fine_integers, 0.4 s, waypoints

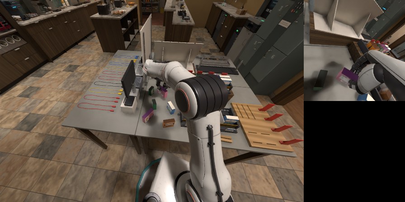R 623 369 110, 0 0 -100, 86 -51 0, 22, tips 21 45 177, 34 88 178, 9 89 177, -14 58 81, -31 59 74. Base. Camera 11 190 712, 58 26 -77, 41 -91 0
62311,36915,11010,-27282,-15548,-35,2235,2073,4474,17651,3352,8786,17840,917,8890,17734,-1376,5828,8100,-3081,5881,7351,0,0,0

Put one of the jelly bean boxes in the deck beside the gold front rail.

61113,29068,17705,-29880,-9656,2,755,2314,6459,17076,3189,7615,17439,866,8027,17367,-1432,6157,7884,-3075,5969,7189,-3,15,1
